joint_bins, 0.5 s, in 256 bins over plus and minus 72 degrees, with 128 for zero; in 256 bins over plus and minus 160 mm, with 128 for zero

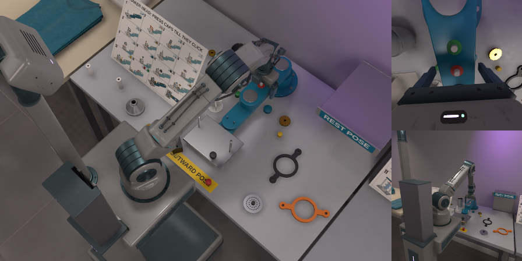R joints 20 48 23 91 -24 46 14, 622 -38 103, -1 0 -100, -1 -100 0, 104. Torso joints 563. Base. Camera -204 -521 1555, 32 33 -89, 68 -73 -3

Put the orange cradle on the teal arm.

129 121 130 127 132 136 125 242 128 128 128 128
